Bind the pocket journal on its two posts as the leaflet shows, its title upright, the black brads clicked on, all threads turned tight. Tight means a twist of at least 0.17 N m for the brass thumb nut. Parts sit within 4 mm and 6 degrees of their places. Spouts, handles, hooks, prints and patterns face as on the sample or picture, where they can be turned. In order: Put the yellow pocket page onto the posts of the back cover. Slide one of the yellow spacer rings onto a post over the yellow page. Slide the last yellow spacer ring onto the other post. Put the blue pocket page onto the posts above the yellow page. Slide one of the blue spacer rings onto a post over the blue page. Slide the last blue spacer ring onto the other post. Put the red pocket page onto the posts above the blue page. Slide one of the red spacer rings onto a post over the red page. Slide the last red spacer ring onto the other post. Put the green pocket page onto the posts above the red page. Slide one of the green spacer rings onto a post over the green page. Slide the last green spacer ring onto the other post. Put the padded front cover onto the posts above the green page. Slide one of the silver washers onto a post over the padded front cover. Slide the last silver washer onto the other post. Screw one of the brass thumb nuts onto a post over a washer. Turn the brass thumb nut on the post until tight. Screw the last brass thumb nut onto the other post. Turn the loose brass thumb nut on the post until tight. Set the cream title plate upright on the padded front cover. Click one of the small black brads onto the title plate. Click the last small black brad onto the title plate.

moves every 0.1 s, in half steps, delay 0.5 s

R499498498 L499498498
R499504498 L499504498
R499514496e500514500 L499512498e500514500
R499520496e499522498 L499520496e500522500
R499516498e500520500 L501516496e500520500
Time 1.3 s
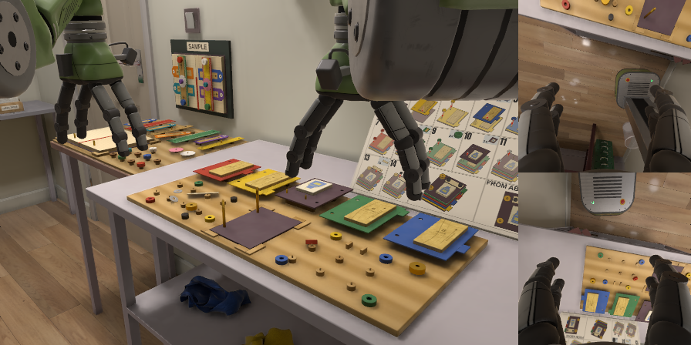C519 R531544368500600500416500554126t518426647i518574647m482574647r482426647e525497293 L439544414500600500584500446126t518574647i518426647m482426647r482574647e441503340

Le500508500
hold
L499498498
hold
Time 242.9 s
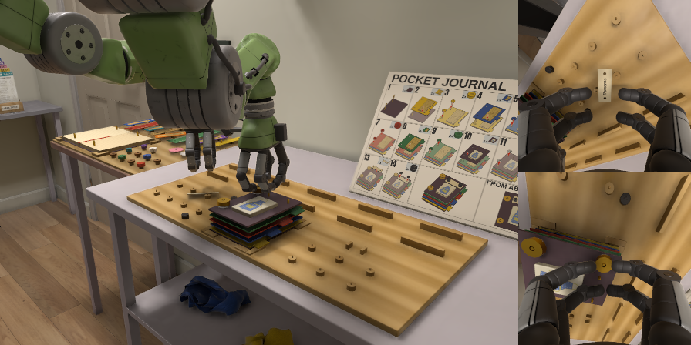C519 R505580447507600496557500582018t518482630i518517631m482510628r482492628e485519374 L470580479504598480497520598034t519525631i518475631m482476631r482524630e423508429

R501502497499492498500t500501500i500498499
R504502498500480500500t500499500i500501500m500501500r500499500
R504500500500460500500t500498500m500502500r500498500
R505498504499440498500t500497500i500502500m500503500r500497500
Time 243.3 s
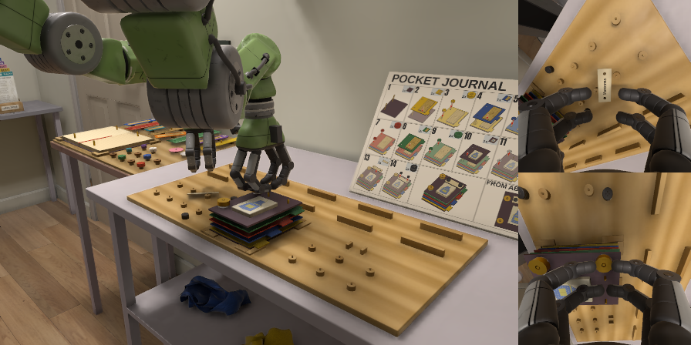C519 R504580446505600494573500569018t518482630i518517631m482510628r482492628e485519374 L470580479504598480497520598034t519525631i518475631m482476631r482524630e423508429

R505496509499416498500t500497500i500503500m500503500r500497500
R504496512499396498500t500495500i500506500m500508501r500492501
R500496513501388497500t500497500m500509501r500489501
R497496515501386497500t500499500i500503500m500508502r500491501
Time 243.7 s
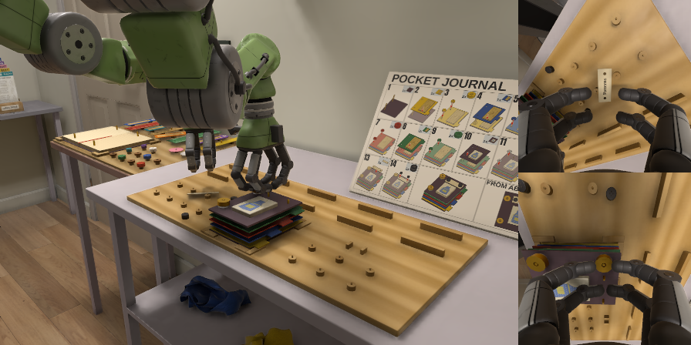C519 R504580446506600495566500575019t518482630i518517630m482510628r482491628e485519374 L470580479504598480497520598034t519525631i518475631m482476631r482524630e423508429

R494498514501386497500r500494501
R491500514502386499500
R490500510502388499500
R487498509504388498500m500501501
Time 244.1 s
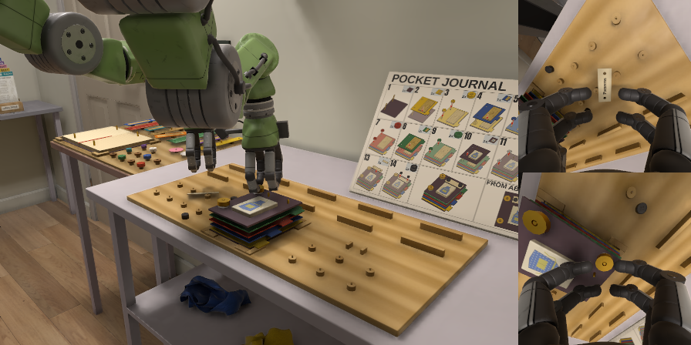C519 R506580449510600499507500600028t518477630i518521631m482516628r482485629e485518374 L470580479504598480497520598034t519525631i518475631m482476631r482524630e423508429

R484498504504386498500
R483498502502386499500
R483498498503388501500
R484500495503388501500
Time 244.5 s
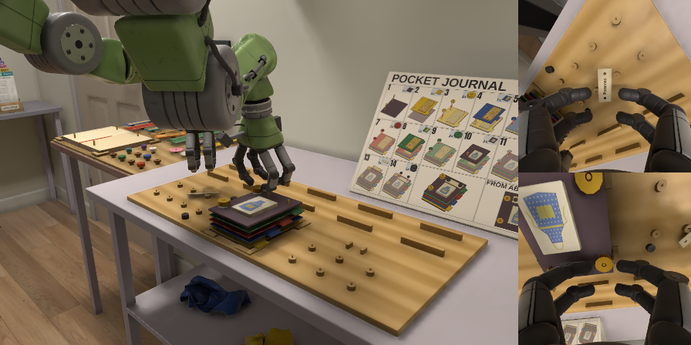C519 R504580453508599508431500572030t518477630i518523631m482522630r482478630e484519372 L470580479504598480497520598034t519525631i518475631m482476631r482524630e423508429

R486500491503386501500
R487498489503386501500
R487498484502386504500
R492498484501388502500
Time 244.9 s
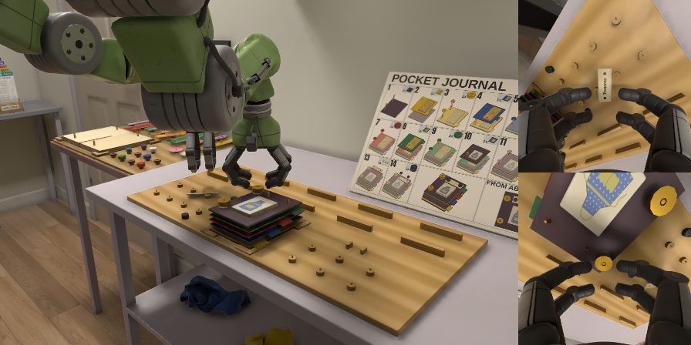C519 R500579454500599513400500498030t518477630i518523631m482522631r482478630e484519371 L470580479504598480497520598034t519525631i518475631m482476631r482524630e423508429

R495498482501386502500
R497498481501386502500
R501500481500386504500
R504498482499386503500
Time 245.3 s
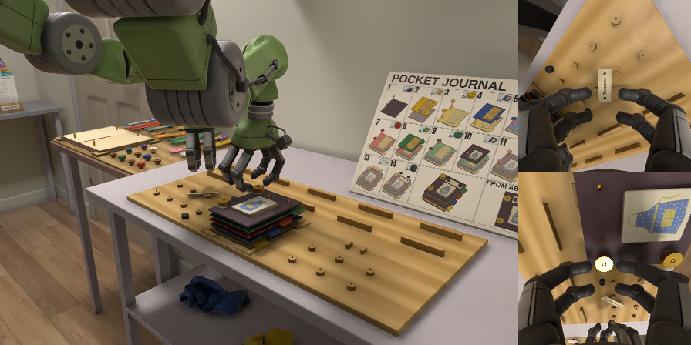C519 R497580453489599510434500425030t518477630i518523631m482522631r482478630e485517371 L470580479504598480497520598034t519525631i518475631m482476631r482524630e423508429

R508498485499388503500
R508500485499388503500
R511500487499386503500
R515500490498386501500
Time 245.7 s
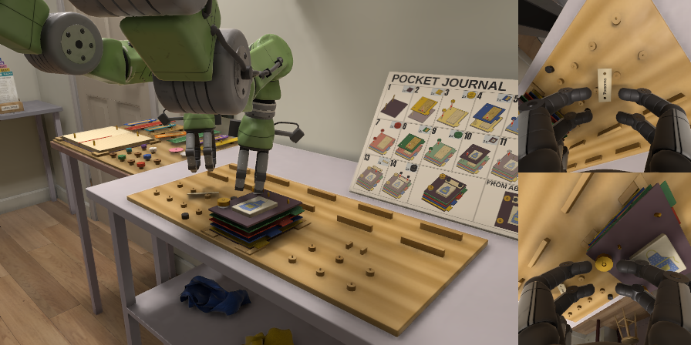C519 R496580449484599498511500401030t518477630i518523631m482522631r482478630e487514375 L470580479504598480497520598034t519525631i518475631m482476631r482524630e423508429

R515502494497386499500
R514502497497394499500
R510500497498432501500
hold
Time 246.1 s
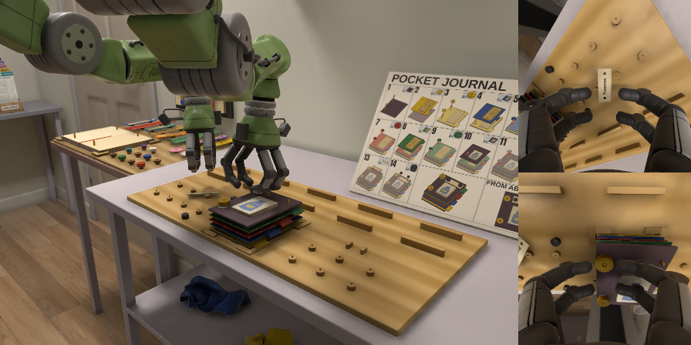C519 R498580446489598485581500441030t518477630i518523631m482522631r482478630e487510380 L470580479504598480497520598034t519525631i518475631m482476631r482524630e423508429

hold
hold
Rt500505500i500495500m500495500r500504501
R500500496502500499500
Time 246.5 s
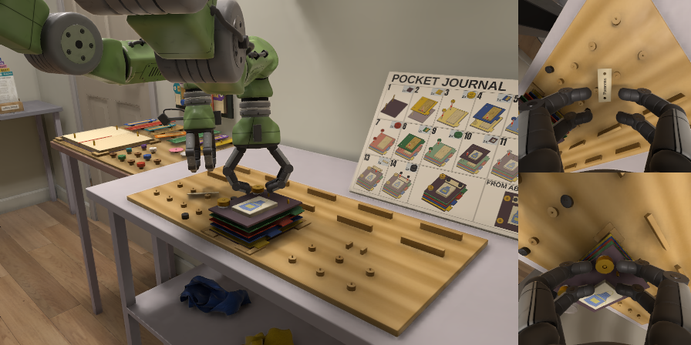C519 R501580445503598480599500514030t518477630i518523631m482522631r482478630e486506382 L470580479504598480497520598034t519525631i518475631m482476631r482524630e423508429

Rt500504500i500495500m500495500r500505500
Rt500498500i500495500m500495500r500505500
R501498497500502500500i500500499m500495500r500505500
Ri500501500m500495500r500505500
Rm500495500r500505500
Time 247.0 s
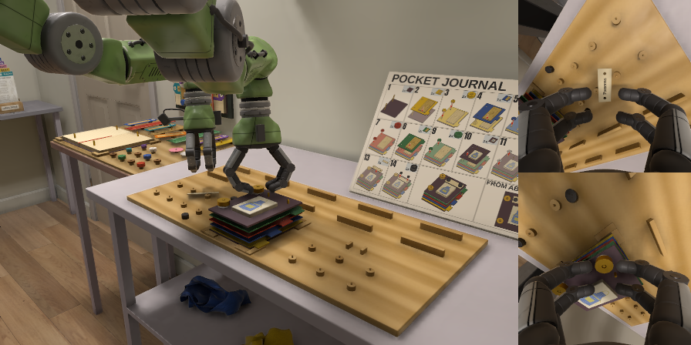C519 R502580445504598480598500519028t518478630i518522631m482522631r482478630e486506382 L470580479504598480497520598034t519525631i518475631m482476631r482524630e423508429

R499498498500502500500m500495500r500505500
Rm500495500r500505500
R498498496500502500500m500495500r500505500
R498500496500504500500m500495500r500505500
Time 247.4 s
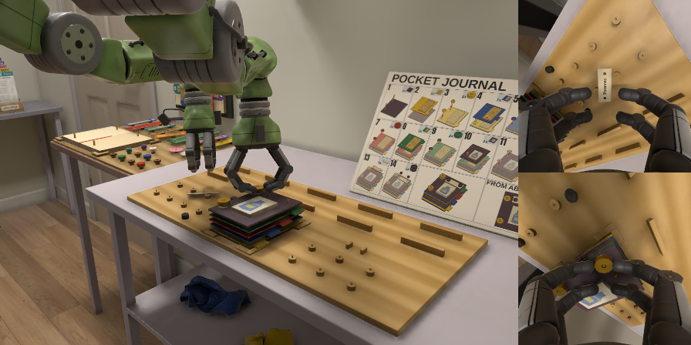C519 R502580445504598480598500518023t518479630i518518631m482515631r482484631e485506382 L470580479504598480497520598034t519525631i518475631m482476631r482524630e423508429

R499500498500508500500t500508498i500492497m500493496r500507496
R499498498500512500500t500518491i500477486m500480484r500520484
R498498496500518500500t500524485i500467475m500471472r500529472
R495498496500530500500t500524483i500466472m500469469r500531470
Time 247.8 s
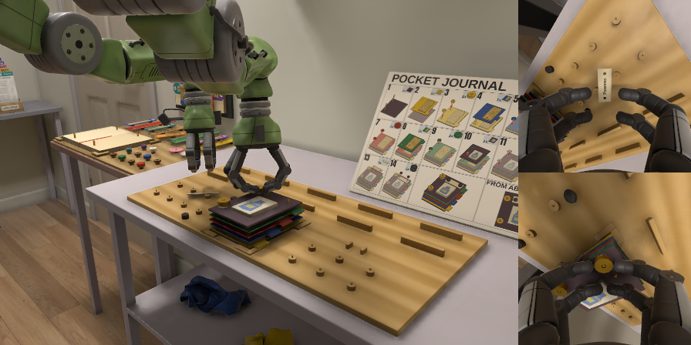C519 R502580445504598480599500517025t518479630i518519631m482509631r482490631e486506382 L470580479504598480497520598034t519525631i518475631m482476631r482524630e423508429

R494498497502544499500t500526482i500464471m500468470r500532470
R491500500502566499500i500464470
R489500501500584500500t500525481
R488500502500592500500m500468468
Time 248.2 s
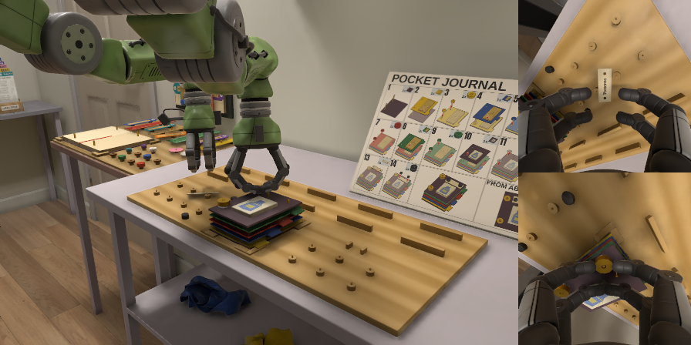C519 R501580445503598480599500512018t518483630i518517630m482506630r482494630e486506382 L470580479504598480497520598034t519525631i518475631m482476631r482524630e423508429

R488500504500594500500
R489500506500596500500
R492500506500596500500
R493502508500596500500
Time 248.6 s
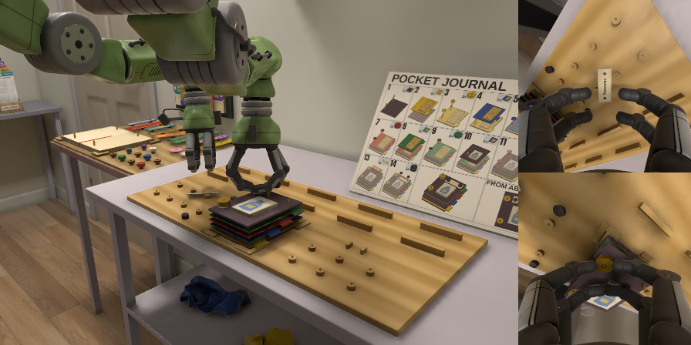C519 R500580445496598480598500479018t518484631i518518631m482505630r482495629e487507382 L469580479504598480497520598034t519525631i518475631m482476631r482524630e423508429

R494502510500594500500
R497502511500594500500
R499502512498596501500
R501502511498596501500
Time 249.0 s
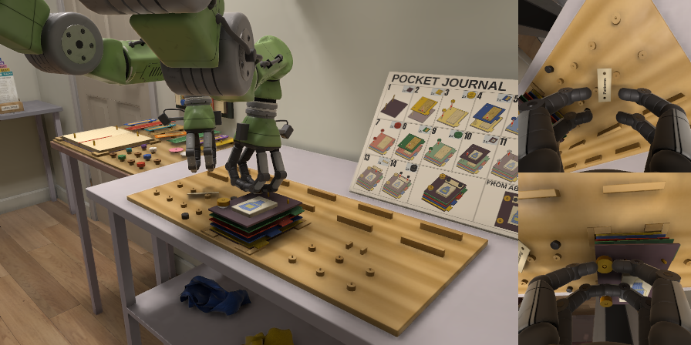C519 R497580447484598487563500422017t517484631i518517631m482505630r482495629e488510380 L470580479504598480497521598034t519525631i518475631m482476631r482524630e423508429

R503502510500588500500
R503502505500556500500
R501502502500522500500
hold
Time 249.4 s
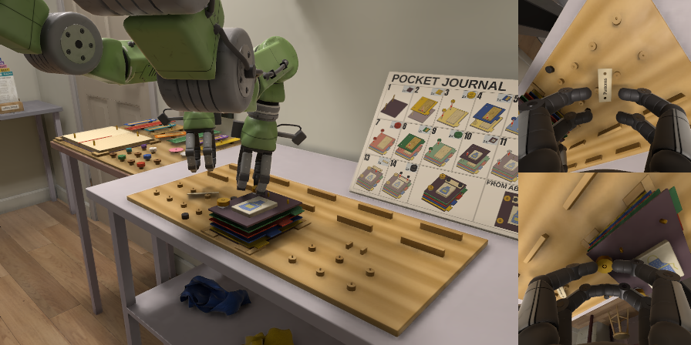C519 R496580450480598500499500400017t517484631i518517631m482505630r482495629e488515375 L470580479504598480497520598034t519525631i518475631m482476631r482524630e423508429

R499502498
R499502498500504500500
R500502500500518500500t502525479i499464469
R503502501500534500500
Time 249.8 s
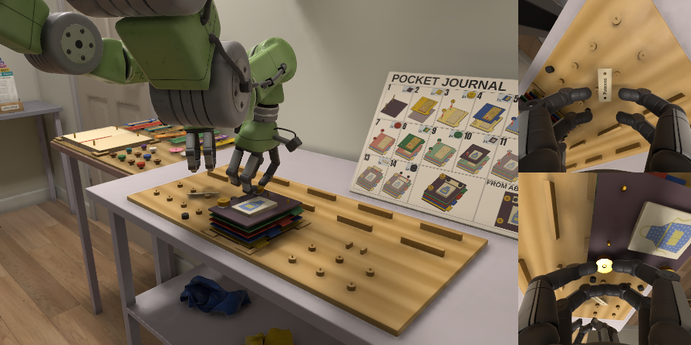C519 R497580452483598511445499417017t517484631i518517631m482505630r482495629e487518371 L470580479504598480497520598034t519525631i518475631m482476631r482524630e423508429

R505502504502550499500
R506502503502560499500
R506502503500564500500i499464470
R508502502500566500500
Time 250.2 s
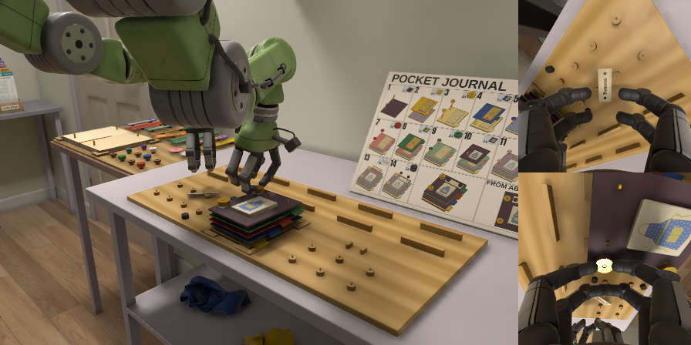C519 R497580452483598511442499419017t517484631i518517631m482505630r482495629e487518371 L470580479504598480497520598034t519525631i518475631m482476631r482524630e423508429

R508502502500568500500i499464470
R510502502502568499500i499464470
R509502500502566499500i499464470
R509502500500562500500i499464470
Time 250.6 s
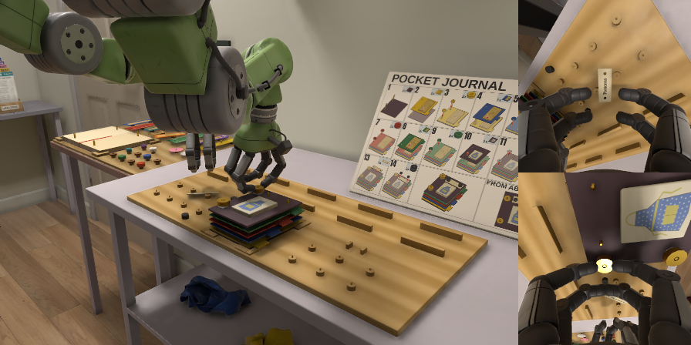C519 R498580453488598516419500442017t517484631i518517631m482505630r482495629e486519368 L470580479504598480497520598034t519525631i518475631m482476631r482524630e423508429

R506502499500540500500i498464470
Ri498464470
R500502500502504499500i498464470
Ri498464470
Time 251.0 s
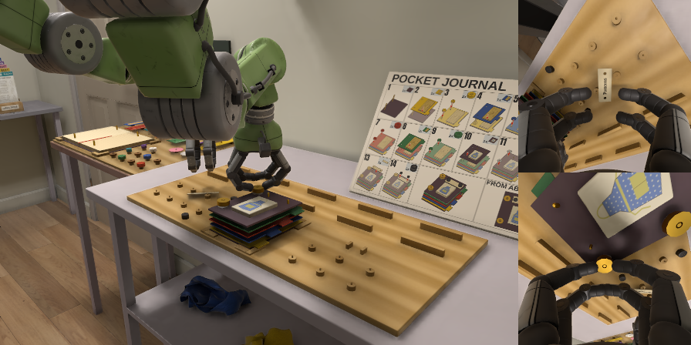C519 R500580454497598520401500486017t517484631i518517631m482505630r482495629e484520367 L470580479504598480497520598034t519525631i518475631m482476631r482524630e423508429

Ri498464470
R502502499500506500500i498464470
R504502498500528500500i498464470
R508502498500550500500i498464470
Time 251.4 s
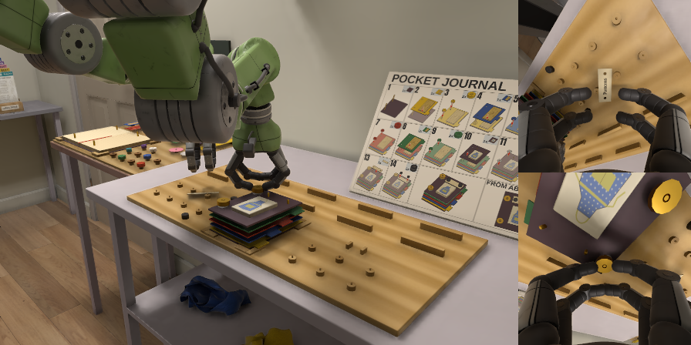C519 R501580454502598520401500515017t517484631i518517631m482505630r482495629e484521366 L470580479504598480497520598034t519525631i518475631m482476631r482524630e423508429

R506502499502540499500t502525478i498464470
Ri498464470
R502502499i498464470
Ri498464470
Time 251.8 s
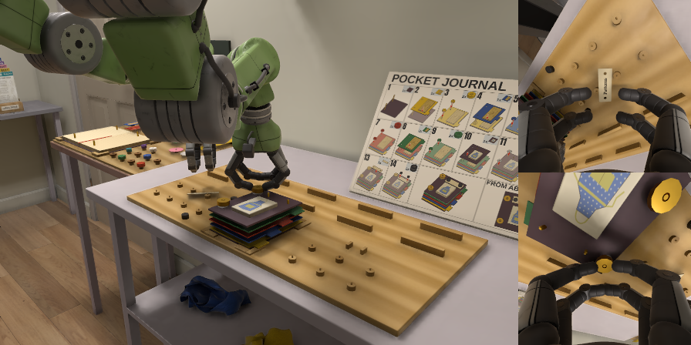C519 R502580454503598520401499516017t517484631i518517631m482505630r482495629e484521366 L470580478504598480497520598034t519525631i518475631m482476631r482524630e423508429

R502502499500506500500i498464470
R504502495500530500500i498464470
R506502494499550498500i497464470
R504502495499540498500i497464470
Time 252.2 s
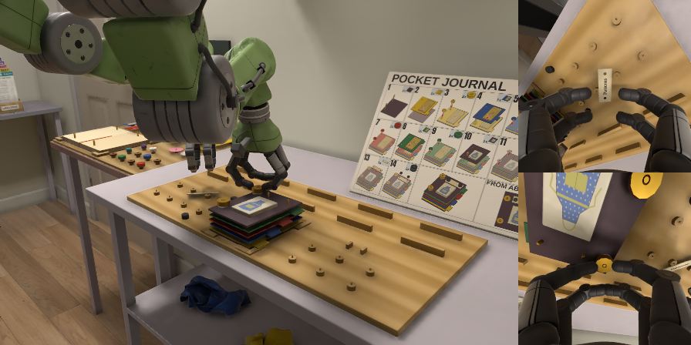C519 R503580454507598519408499539017t517484631i518517631m482505630r482495629e483521366 L470580479504598480497520598034t519525631i518475631m482476631r482524630e423508429

R502504495500518500500i497464471
Ri497464471
R500504496i497464471
Rt502525477i497464471
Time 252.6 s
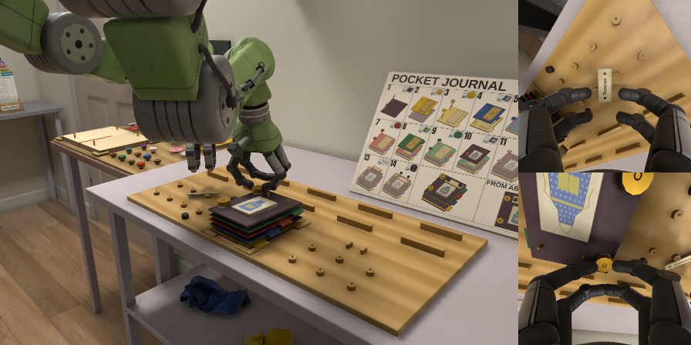C519 R503580454510598518414499551017t517484631i518517631m482505630r482495629e483521366 L470580479504598480497520598034t519525631i518475631m482476631r482524630e423508429

Ri497464472
Ri497464472
Rt502519486i498474484m500476481r500524481 L501502497498498501500
Rt501505497i499492497m500493496r500507496 L505512493494498501500
Rt500499500i500500501m500500501r500500501 L512520489489498501500
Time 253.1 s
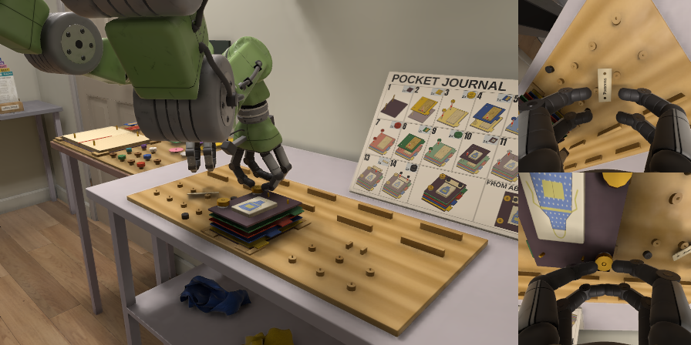C519 R504580454512598516421499561017t517484631i518517630m482505630r482495629e483521367 L470580479504598480497520598034t519525631i518475631m482476631r482524630e423508429

Rt500497501i500501500m500501500r500499500 L514524488487496500500
Rt500497500i500502500m500501499r500499499 L512522489488496502500
Rt500497500i500503500m500501499r500498499
R500500496t501495499i500507499m500508499r500492499 L502502495
R500496496t501492499i500513499m500516500r500485500
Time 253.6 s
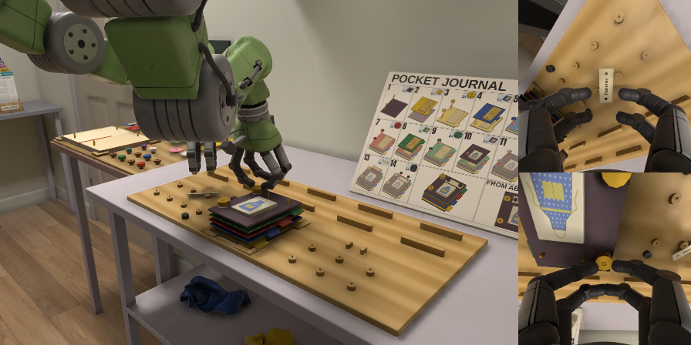C519 R504580454512598517421499561016t517485631i518517631m482505630r482495630e483521367 L470582478504597477496524597034t519525631i518475631m482476631r482524630e424508430

R502490495t501489499i500516504m500520500r500481500
R505482488t501487500i500512506m500517501r500484501
R514472479t501492500i500504503
R528466460t501499500i500499498
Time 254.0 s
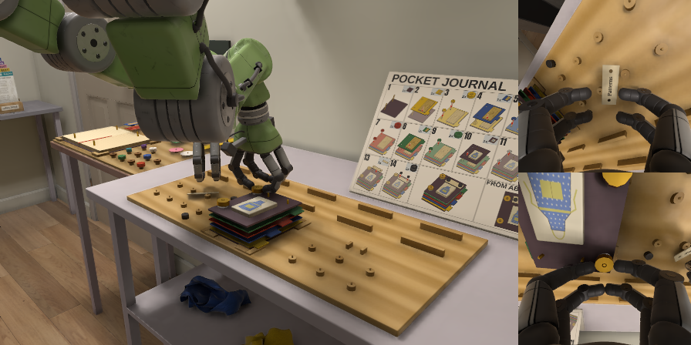C519 R504581454512598516421499561024t517480631i518520631m482508630r482492630e483521367 L473586476503595470493530595034t519525631i518475631m482476631r482524630e427507434

R541462442t500503500i500496495r500498500
R552460422i500496496
R558460414t500502500
R563464410
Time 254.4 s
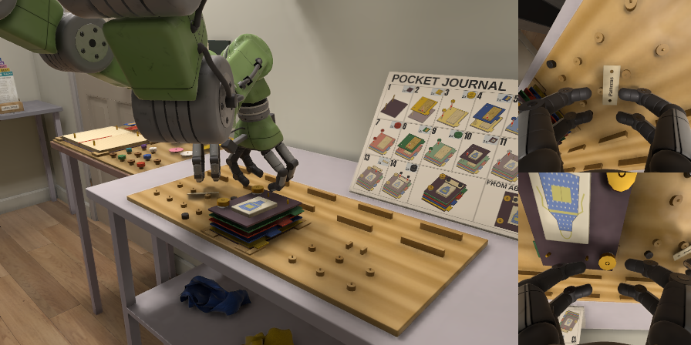C519 R505578452512598516421500561053t518467630i518536635m482528631r482473630e483521366 L472586476503595470493530595034t519525631i518475631m482476631r482524630e427507434

R563468410 L499498498
R563470410
R565472409
R565474409
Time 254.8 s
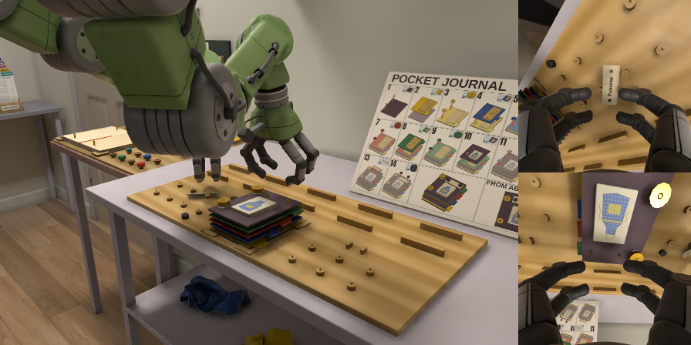C519 R514570439512598517421499561047t518469630i518532631m482531631r482470631e483522357 L472586476503595470493530595034t519525631i518475631m482476631r482524630e427507434

R563478410
R558482417
R549488431
R536496449
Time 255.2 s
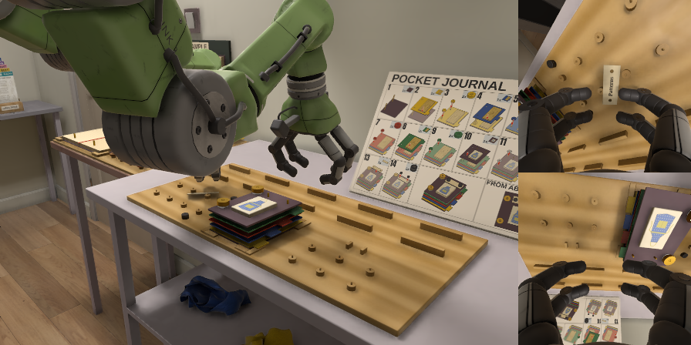C519 R527563420512598517421499561046t519469630i518531630m482531631r482470631e482522346 L472586476503595470493530595034t519525631i518475631m482476631r482524630e427507434

R521500468e499494498
R509502484e500494500
Re501496502
hold
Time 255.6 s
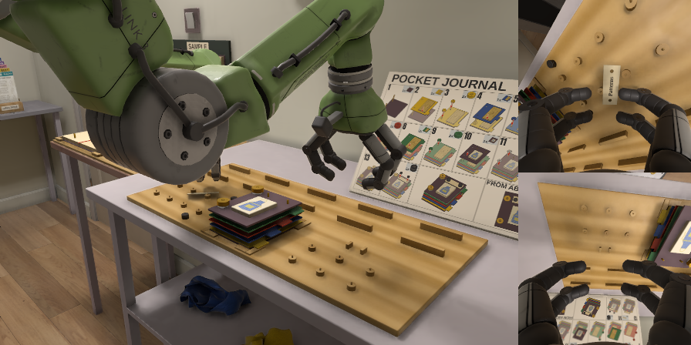C519 R540559402512598517421499561046t519469630i518531630m482531631r482470631e480521340 L472586476503595470493530595034t519525631i518475631m482476631r482524630e427507434

hold
hold
L497510495521500500500
L497522490537500501500
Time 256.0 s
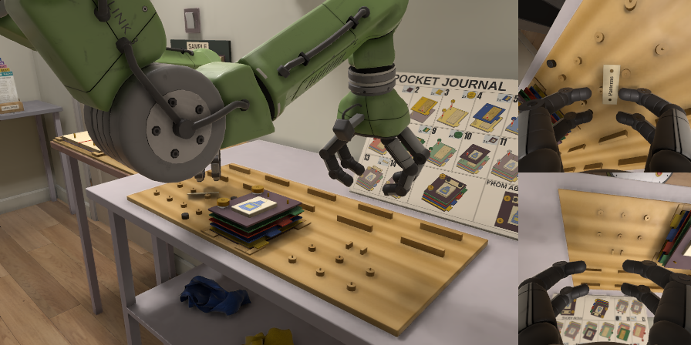C519 R544559397512598516421499561046t519469630i518531630m482531631r482470631e480520339 L473586476503595470493530595034t519525631i518475631m482476631r482524630e427507434

L497524490530500500500
L498520496
L498520501
L501520502
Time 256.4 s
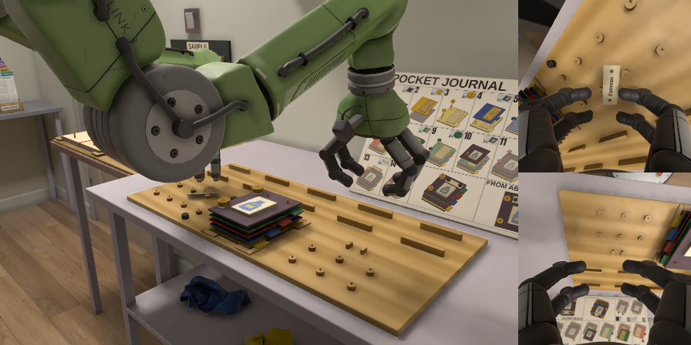C519 R544559397512598516421500561046t519469630i518531630m482531631r482470631e480520339 L473586476503596472493529596034t519525631i518475631m482476631r482524630e427507434

L500514500
L496510497
hold
hold
